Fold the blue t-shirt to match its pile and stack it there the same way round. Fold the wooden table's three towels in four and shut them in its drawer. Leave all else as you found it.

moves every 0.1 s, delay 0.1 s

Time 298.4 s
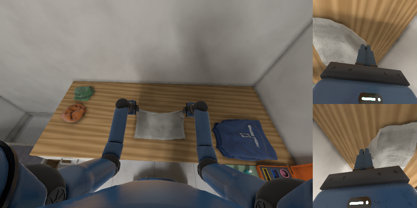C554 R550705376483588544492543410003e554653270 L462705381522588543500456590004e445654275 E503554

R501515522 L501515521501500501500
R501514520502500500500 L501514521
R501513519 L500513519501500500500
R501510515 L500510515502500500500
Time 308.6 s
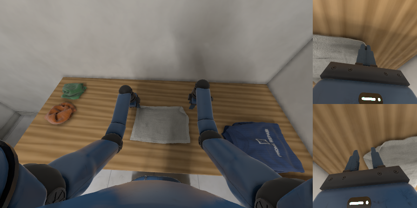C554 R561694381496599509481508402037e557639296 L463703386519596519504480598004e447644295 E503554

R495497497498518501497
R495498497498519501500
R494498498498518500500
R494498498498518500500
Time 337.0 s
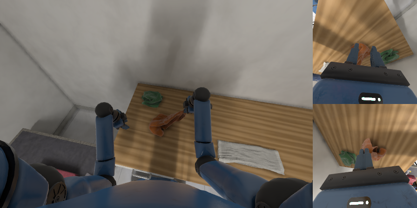C554 R545677359490597522496522403003e552652273 L451683338524596515464494593036e443658256 E503554

R500486500e500481497 L500486500e500480497
R500493500e500488497 L500494499e500487497
hold
L500499500
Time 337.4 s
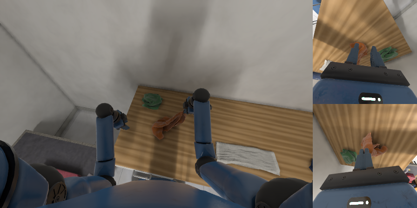C554 R545679359490597522496522402003e552653272 L451685338524596515464494593036e443658255 E503554

hold
hold
hold
hold
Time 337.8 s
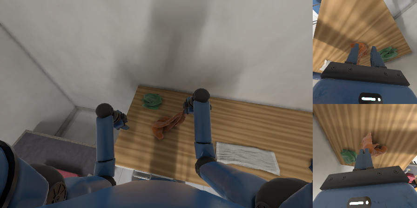C554 R545679359490597522496522402003e552653272 L451685338524596515464494593036e443658255 E503554

R500491499503501500500 L501500498500499499503
R499482499506502499500 L503501497501498498506
R498472498509504499500 L505502495501496495500
R497464498512504499500 L508503493501495493509
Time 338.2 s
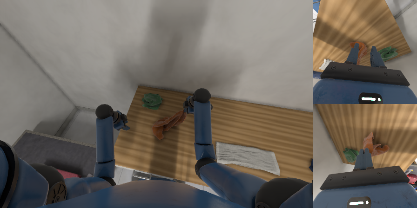C554 R545674359491596528494528404003e551653271 L452685337526595516462494592037e443658254 E503554

R497460498513503498500 L510504493502496492500
R497459498513503498500 L512505493502497491500
R497459499513502498500 L515506494502498490500
R498459499513502498500 L517507495503499489500
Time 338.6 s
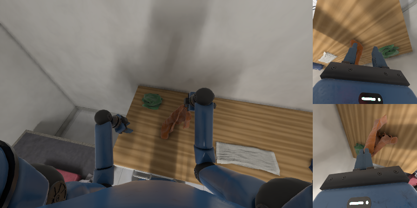C554 R544656358495588547490546412003e550654268 L457688335537591520456497590045e444658248 E503554

R498459499513501498500 L519509496504500488500
R498459499513500499500 L522510495504501487500
R498458499513500500500 L526511494504501486500
R498460498513500500500 L527511494504501486500
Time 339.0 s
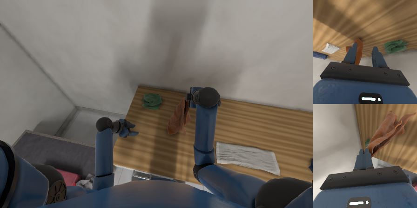C554 R543638357498578563491563423003e549654269 L466692333553581525456501590045e445658241 E503554

R498468498511500500500 L523509495503501488500
R499478499507500500500 L516506497502501491500
R499489501504500500500 L508503498
R500497501
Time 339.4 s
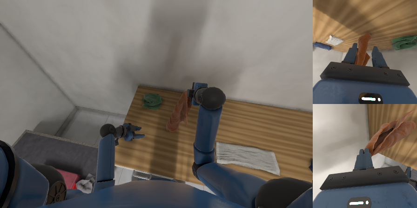C554 R542626357498568573491573432003e548653271 L475696331565571527458505591045e445657236 E503554

hold
hold
hold
hold
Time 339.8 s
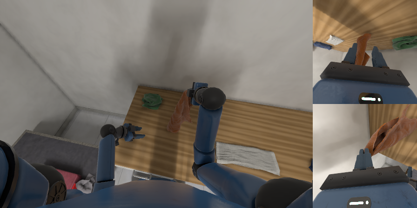C554 R542626357498568573491573432003e548653271 L475696331565571527458505591045e445657235 E503554

hold
hold
hold
L501499499
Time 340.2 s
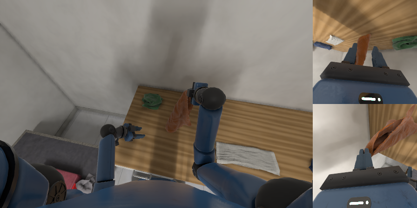C554 R542626357498568573491573432003e548653271 L475696331565571527458505591045e445657235 E503554

hold
L500500499
hold
hold
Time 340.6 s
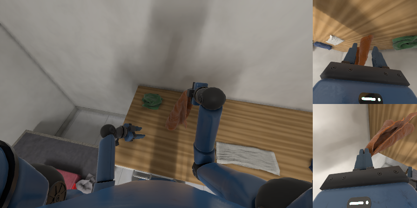C554 R542626357498568573491573432003e548653271 L475696330565571527458504591045e445657235 E503554

hold
hold
hold
hold
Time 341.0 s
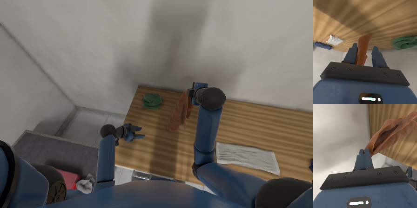C554 R542626357498568573491573432003e548653271 L475696330565571527458505591045e445657235 E503554

hold
hold
hold
hold
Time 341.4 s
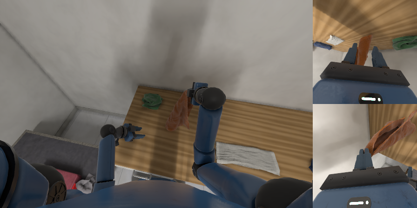C554 R542626357498568573491573432003e548653271 L475696330565571527458505591045e445657235 E503554

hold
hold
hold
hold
